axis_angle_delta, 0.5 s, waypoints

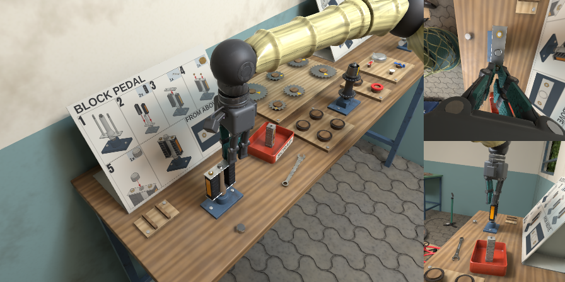R 704 -221 147, 0 0 -100, 79 -61 0, 9. Camera 525 294 667, 31 -68 -66, -93 -37 -6

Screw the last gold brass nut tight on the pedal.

position: -0.3 0.3 -0.2; rotation: -0.01 0.03 -1.00 12.9; gripper: 0.0
